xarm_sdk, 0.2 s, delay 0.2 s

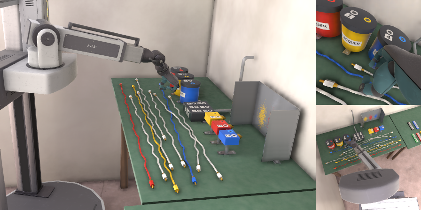R 559 389 855, -21 20 -96, 94 31 -14, 10, tips 17 27 104, 18 68 105, 7 36 87, -9 32 79, -18 33 71. Base. Camera 701 -1433 1518, -10 92 -38, 99 13 5
arm.set_servo_cartesian([559.1, 389.1, 854.5, -171.7, -14.9, 106.2])
arm.set_gripper_position(93)
arm.move_thumb(17.2, 26.9, 103.9)
arm.move_index(17.8, 67.9, 104.9)
arm.move_middle(6.6, 36.3, 86.6)
arm.move_ring(-8.5, 31.7, 78.5)
arm.move_little(-18.3, 32.5, 70.8)
base.move(0.0, 0.0, 0.0)

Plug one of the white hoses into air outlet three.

arm.set_servo_cartesian([557.0, 392.2, 845.3, -171.7, -15.0, 106.2])
arm.set_gripper_position(50)
arm.move_thumb(17.3, 30.8, 102.8)
arm.move_index(18.1, 63.8, 104.2)
arm.move_middle(6.6, 35.8, 85.1)
arm.move_ring(-8.6, 31.2, 76.2)
arm.move_little(-17.3, 32.0, 69.3)
